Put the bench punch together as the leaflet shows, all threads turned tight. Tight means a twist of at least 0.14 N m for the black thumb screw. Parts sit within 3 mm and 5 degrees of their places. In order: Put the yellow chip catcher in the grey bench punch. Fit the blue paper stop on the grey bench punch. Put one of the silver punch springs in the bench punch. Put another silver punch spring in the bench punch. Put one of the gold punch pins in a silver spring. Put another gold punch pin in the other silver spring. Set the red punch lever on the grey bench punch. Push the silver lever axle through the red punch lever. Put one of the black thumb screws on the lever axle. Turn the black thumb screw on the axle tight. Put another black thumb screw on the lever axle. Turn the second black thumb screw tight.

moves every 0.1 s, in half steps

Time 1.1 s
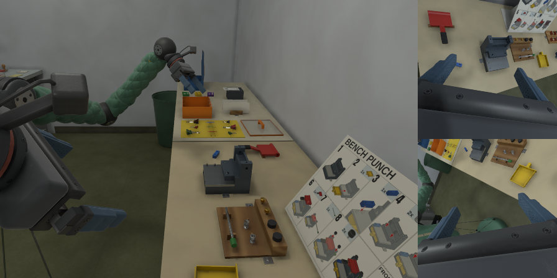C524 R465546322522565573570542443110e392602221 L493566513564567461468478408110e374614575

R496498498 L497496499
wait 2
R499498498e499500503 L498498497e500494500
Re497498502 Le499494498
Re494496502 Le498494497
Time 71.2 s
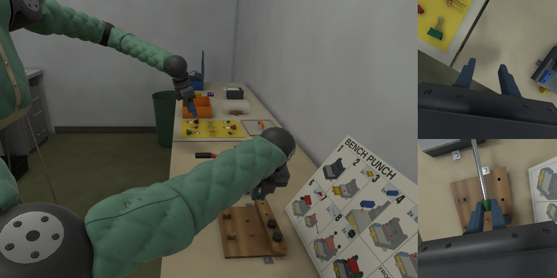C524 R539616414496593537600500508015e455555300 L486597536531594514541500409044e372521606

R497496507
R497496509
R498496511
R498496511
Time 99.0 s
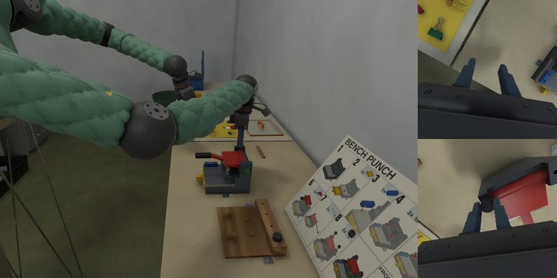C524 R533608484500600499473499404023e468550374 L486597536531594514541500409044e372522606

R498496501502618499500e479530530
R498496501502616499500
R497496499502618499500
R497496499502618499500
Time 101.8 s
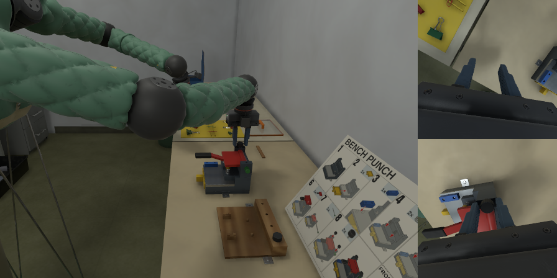C524 R533609484500600500597500524031e473538372 L486597536531594514541500409044e372522606

R498496497500384500500e500488522
R499494498500384500500
R497498499500384500500
R497496499500382500500
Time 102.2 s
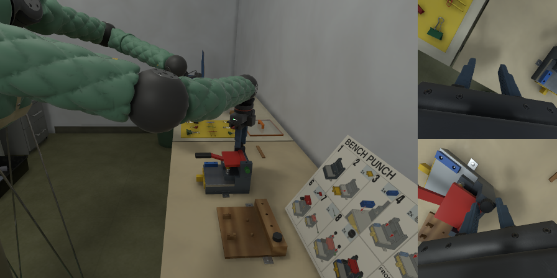C524 R533609484500600500546500589031e475534372 L486597536531594514541500409044e372522606

R496496498500386500500
R498494497500386500500
R498496497500382500500e498496523
R497496499500382500500
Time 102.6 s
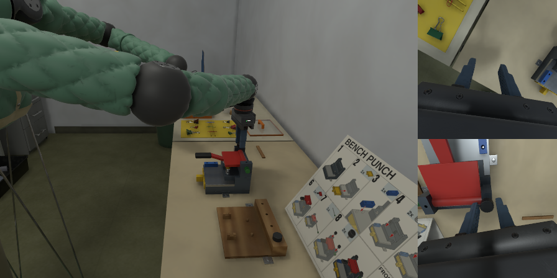C524 R533608484500600500466500594031e476530372 L486597536531594514541500409044e372522606

R497498499500384500500
R498496497500392500500
R498496497500432500500
R498496497500472500500
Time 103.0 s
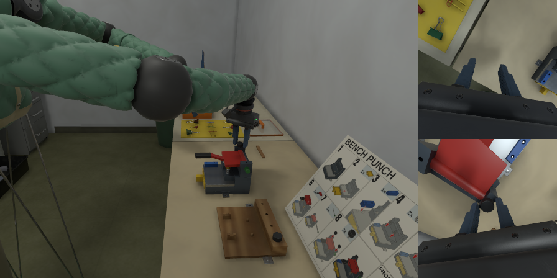C524 R533608484500600500418500557031e476528372 L486597536531594514541500409044e372522606

hold
R497496499500500500489
R497496499
hold
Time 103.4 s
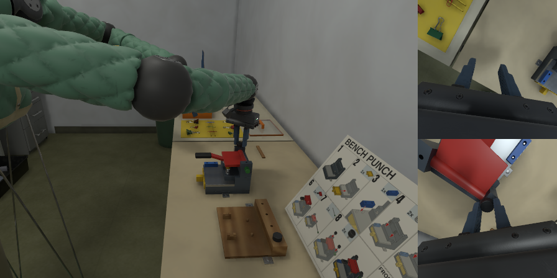C524 R533608484500600500417500556023e476528372 L486597536531594514541500409044e372522606

hold
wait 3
R496496498500546500500
R496496498500594500500
R496496498500618500500e490526521
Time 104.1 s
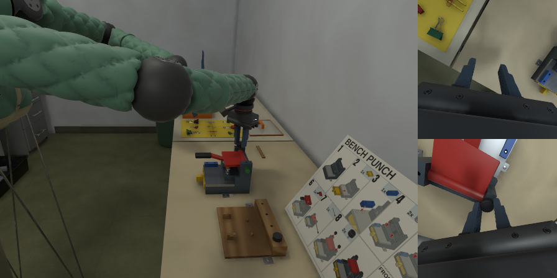C524 R533608484500600500439500579023e476529372 L486597536531594514541500409044e372522606

R496496498500616500500
R497496499500618500500
R497496499500616500500
R496496501502616499500
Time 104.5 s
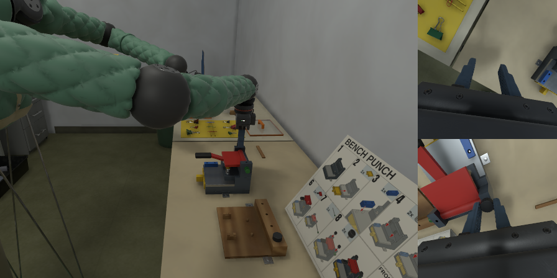C524 R533608484500600500518500598023e475532372 L486597536531594514541500409044e372522606

R496496501502616499500
R496496501502616499500e488528522
R496496501503614501500
R496496501503616501500
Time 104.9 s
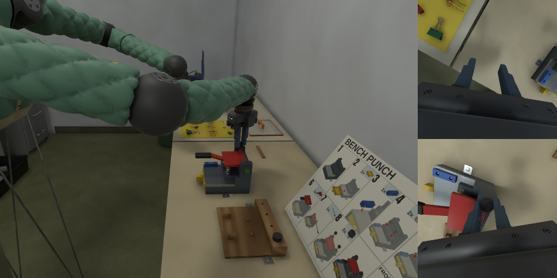C524 R533608484500600500584500554023e474536372 L486597536531594514541500409044e372522606

R497496502502618499500
R497496502500618500500
R497496502502616499500
R498496501502616499500e485530524
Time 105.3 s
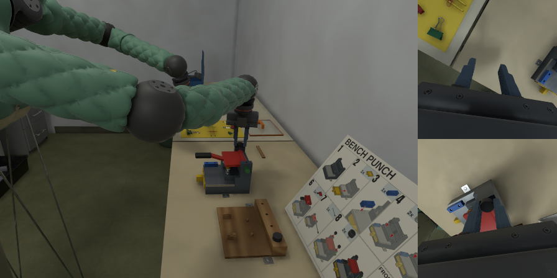C524 R533608484500600499596500473023e473540373 L486597536531594514541500409044e372522606

R498496501502616499500
R498496501502616499500
R498496501502618499500
R498496501502618499500
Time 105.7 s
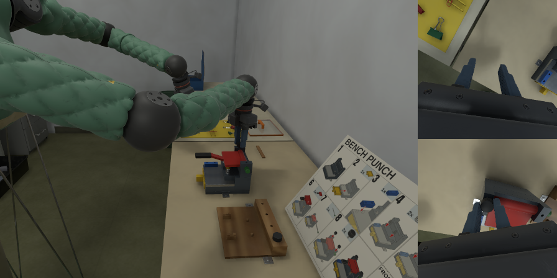C524 R533609484500600499544499410023e471545373 L486597536531594514541500409044e372522606

R498496501502616499500
R498496501502616499500e482528527
R498496501502618499500
R498496501502618499500
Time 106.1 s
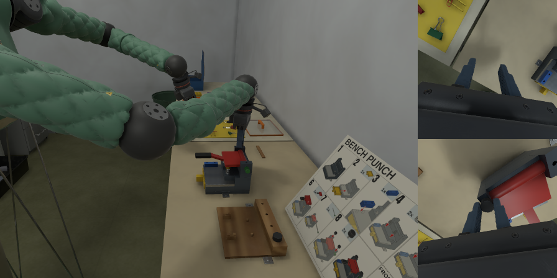C524 R533609484500600499463499407023e468551375 L486597536531594514541500409044e372522606

R498496501502616499500e479530530
R498496501502618499500
R497496499502616499500
R497496499502618499500
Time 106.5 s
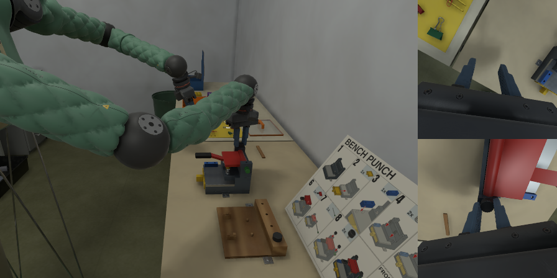C524 R533609484500600500406500465023e464557377 L486597536531594514541500409044e372522606

R497496499502610499510
R497496499500570500508
hold
hold
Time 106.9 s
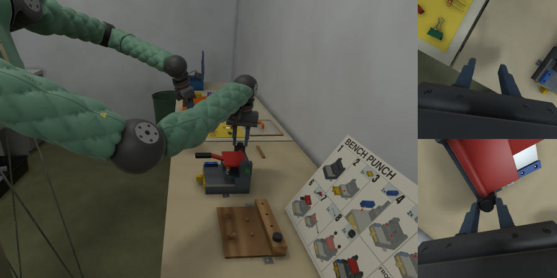C524 R533609484500600499401500516031e462561379 L486597536531594514541500409044e372522606

R499496498503494501500
R498496497503456501500
R498496497500414500500e511474509
R499494498499390498500
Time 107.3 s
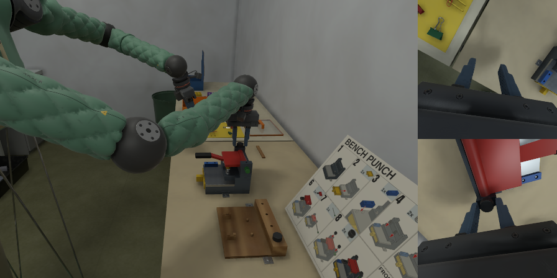C524 R533608484500600500401500486031e463559377 L486597536531594514541500409044e372522606

R499496498500386500500
R499496496500386500500
R498496497500386500500
R496494498500388500500e510474512
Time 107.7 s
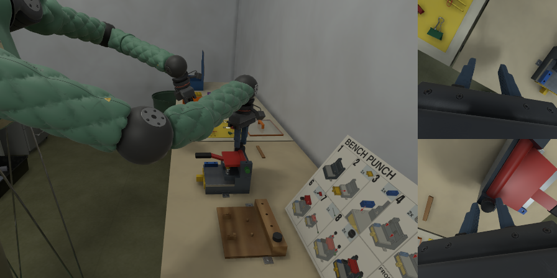C524 R533609484500600500443500418031e467552375 L486597536531594514541500409044e372522606

R497494499501386502500
R497496499501386502500
R499496498500386500500
R498498497500388500500
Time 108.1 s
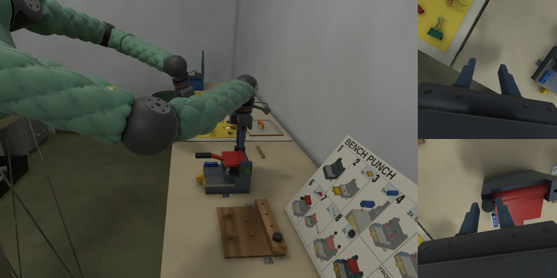C524 R533609485500600500521500402031e470547374 L486597536531594514541500409044e372522606

R498494497500386500500
R498496497500386500500
R498494497500388500500e502484518
R496496498501390502500
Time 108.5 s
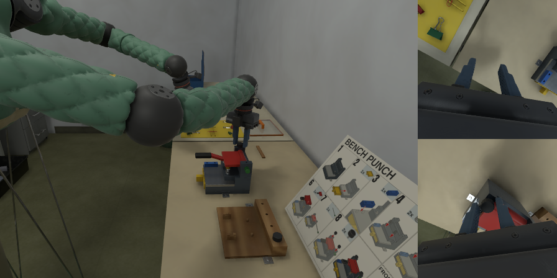C524 R533608484500600499586500449031e472541373 L486597536531594514541500409044e372522606

R497496499501388502500
R499496498500386500500
R499496498500386500500
R496496498500390500500
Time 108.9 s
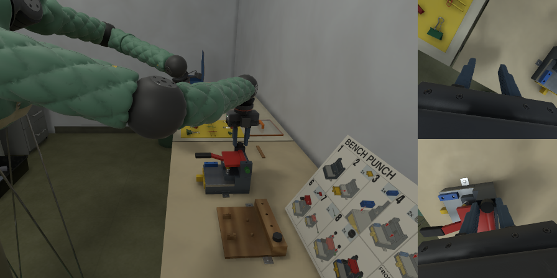C524 R533609484500600500596500527031e474537372 L486597536531594514541500409044e372522606

R498496497500388500500
R498496497500386500500e499494520
R497496499501386502500
R497496499501388502500
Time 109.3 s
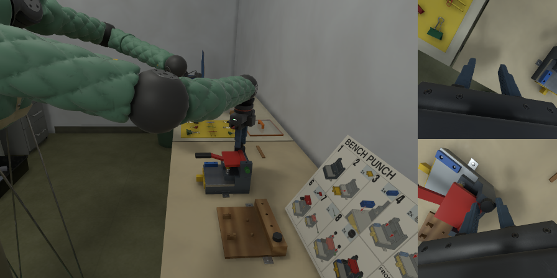C524 R533609484500600500546500589031e475534372 L486597536531594514541500409044e372522606

R499496498500394500500
R498496497500432500500
hold
hold
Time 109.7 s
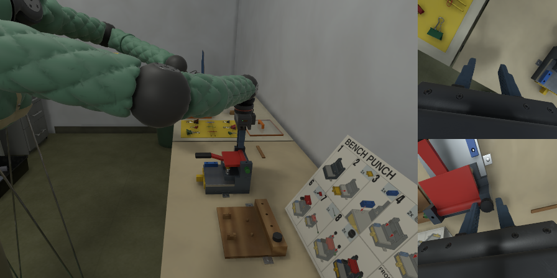C524 R533608484500600500498500600031e475531372 L486597536531594514541500409044e372522606

R496496498500500500485
hold
hold
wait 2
R497496499502500499492
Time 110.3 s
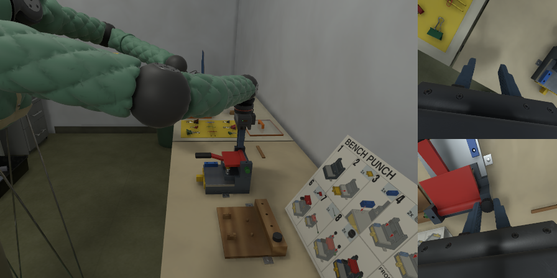C524 R533608484500600500497500600023e475531372 L486597536531594514541500409044e372522606

hold
hold
R497496499500542500500
R497496499500584500500
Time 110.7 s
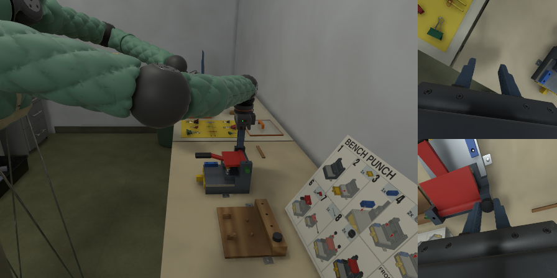C524 R533608484500600500507500600023e475532372 L486597536531594514541500409044e372522606

R497496499500604500500
R497496499502606499500
R497496499502606499500e488528522
R497496499500606500500
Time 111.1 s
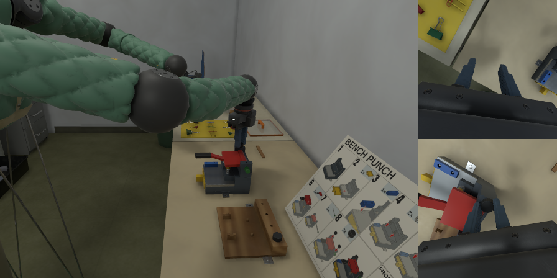C524 R533608484500600500574500568023e474535372 L486597536531594514541500409044e372522606

R497496499500604500500
R497496499502604499500
R497496499502604499500
R497496499500606500500
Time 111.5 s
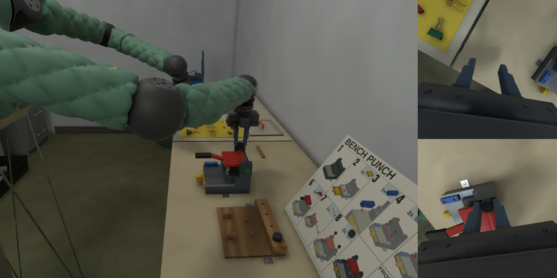C524 R533608484500600500600500499023e473538372 L486597536531594514541500409044e372522606

R497496499500604500500
R497496499502604499500e487526523
R497496499502604499500
R497496499502606499500
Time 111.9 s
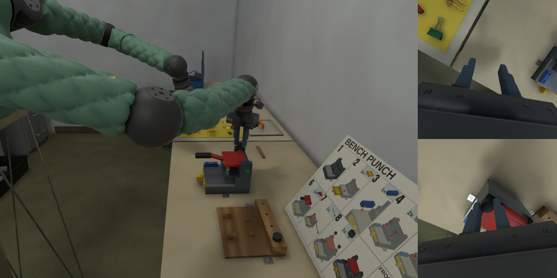C524 R533608484500600500572500431023e472543373 L486597536531594514541500409044e372522606

R497496499502604499500
R497496499502604499500
R497496499500604500500e484526530
R497496499500602500500
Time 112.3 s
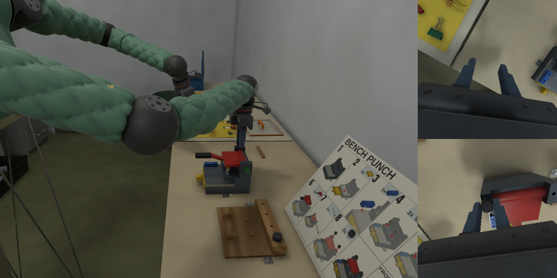C524 R533609484500600500505500400023e470547374 L486597536531594514541500409044e372522606

R497496499500604500500
R497496499500600500500
R496496501502564499500
R497496499502526499500
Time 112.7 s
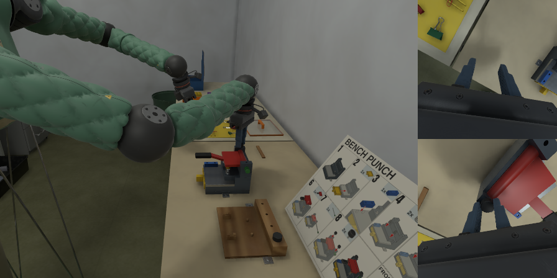C524 R533609484500600500446500416023e467552375 L486597536531594514541500409044e372522606

hold
hold
R497496499500502500511
hold
hold
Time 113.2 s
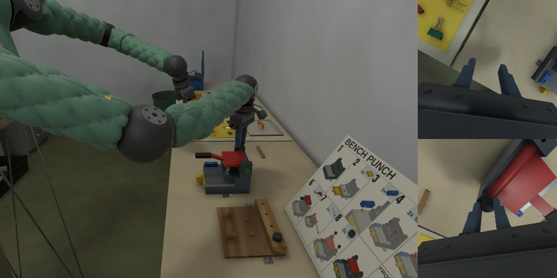C524 R533609484500600500444500417031e467552375 L486597536531594514541500409044e372522606

hold
R498492497500500500509
R500470488500496500500
R501452476500490500505
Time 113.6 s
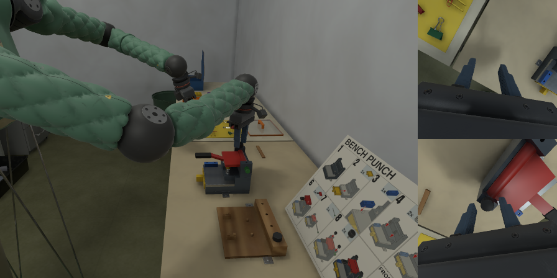C524 R533607484500600500444500417043e468551374 L486597536531594514541500409044e372522606

R509458444502480499500
R515480414500470500500
R517494398500464500500e506502429
R517496395500462500500
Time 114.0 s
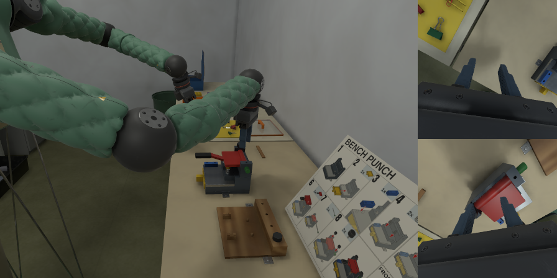C524 R536601468501600500462500408048e470549359 L486597536531594514541500409044e372522606

R516498396501464502500
R516498396500464500500
R516504396498462501500
R515510399498462501500
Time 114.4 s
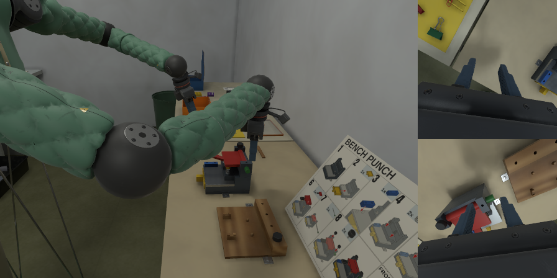C524 R539602447500600500488500401048e470548340 L486597536531594514541500409044e372522606

R517516398500464500500
R517518395500464500500
R516520396500462500500
R515520399500462500500
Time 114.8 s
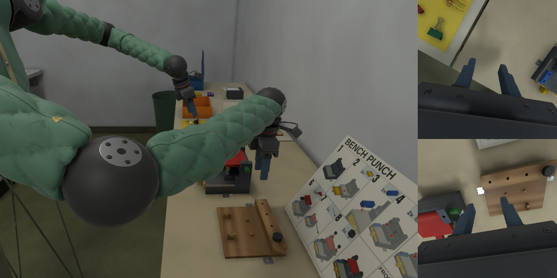C524 R543606426500600500515500401048e467547323 L486597536531594514541500409044e372522606

R514520402500464500500
R516520401500464500500
R517520398500462500500e484502453
R516520404500464500500
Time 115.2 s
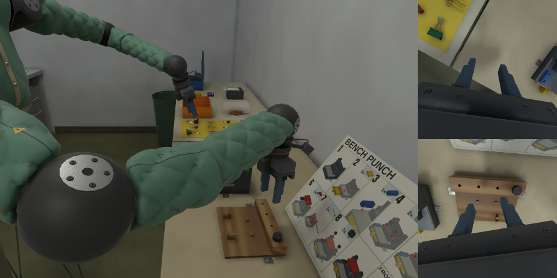C524 R546611405500600500541500409048e463546309 L486597536531594514541500409044e372521606

R515526406500466500500
R512532420500472500500
R506536451500482500500
R502538477
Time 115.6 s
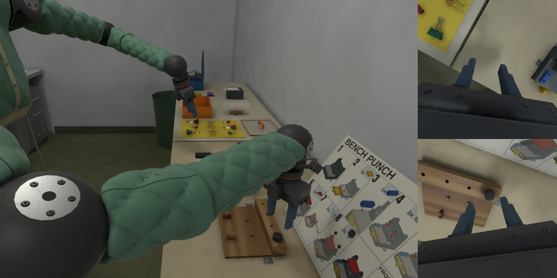C524 R549618389500600500558500419048e459546300 L486597536531594514541500409044e372521606

R498524497
hold
hold
R498496497500500500500
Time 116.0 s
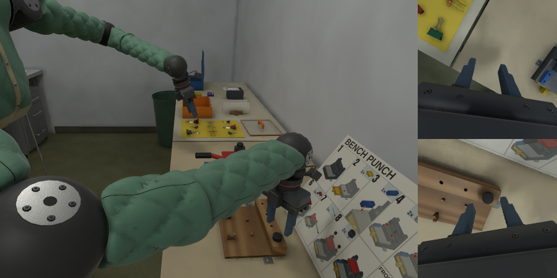C524 R549622389500600500558500419048e459548301 L486597536531594514541500409044e372521606

R498500497500500500490
R499516498
R500534500
R500540500
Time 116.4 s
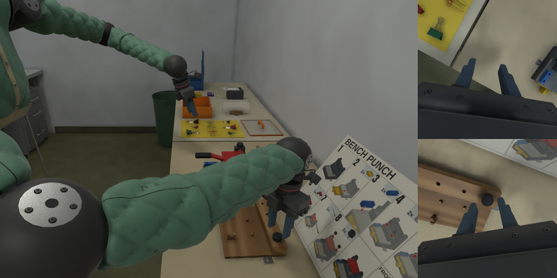C524 R549626389500600500559500419038e459549302 L486597536531594514541500409044e372521606

R499532498
R496518498
R496504498
hold
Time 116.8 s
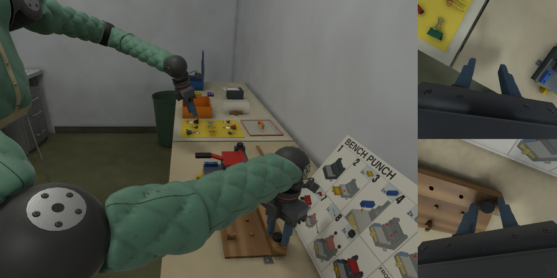C524 R549630389500600500559500419038e458551303 L486597536531594514541500409044e372521606

R499496498500500500482
hold
hold
R497498499
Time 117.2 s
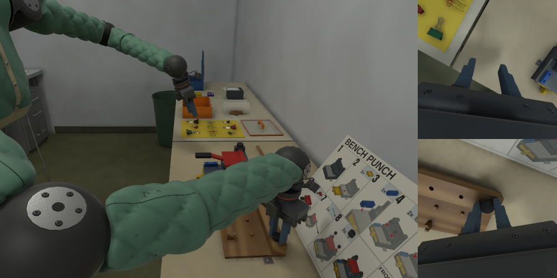C524 R550630389500600500559500419024e459551303 L486597536531594514541500409044e372521606

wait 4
R498498497
R497498495
hold
hold
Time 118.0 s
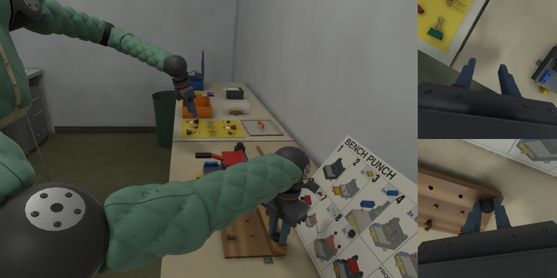C524 R549630389500600500559500419024e458551303 L486597536531594514541500409044e372521606

hold
R497484499
R497466499
R495444511500494500500
R492436524500486500500
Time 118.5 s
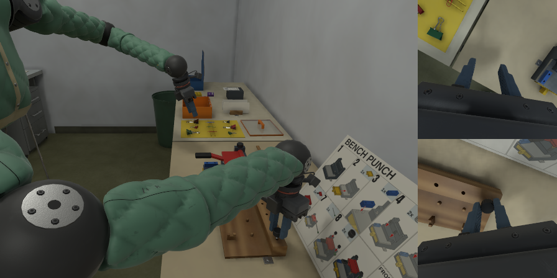C524 R549625390500600500560500420024e459549302 L486597536531594514541500409044e372521606

R487442549500474500500
R484460563500466500500
R481470573500462500500
R482468571500462500500
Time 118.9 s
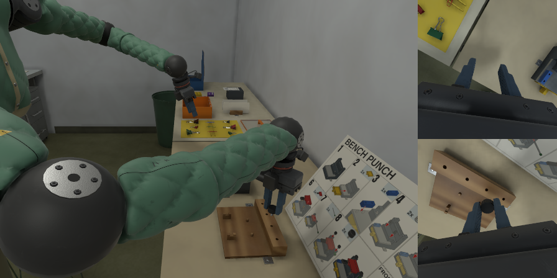C524 R546616402500600500576500435024e463545307 L486597536531594514541500409044e372521606

R481468573500460500500
R480470571501460502500
R481470570501462502500
R483468569502462499500
